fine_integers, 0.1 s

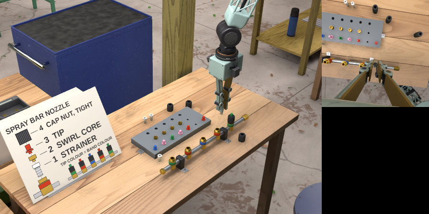R 687 54 151, -1 -2 -100, -70 -71 2, 16. Base. Camera 890 1667 1248, 3 -82 -57, -100 -4 0
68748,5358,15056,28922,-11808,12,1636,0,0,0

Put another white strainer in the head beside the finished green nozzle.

69960,9853,14695,29099,-11859,-12,1272,12,13,2
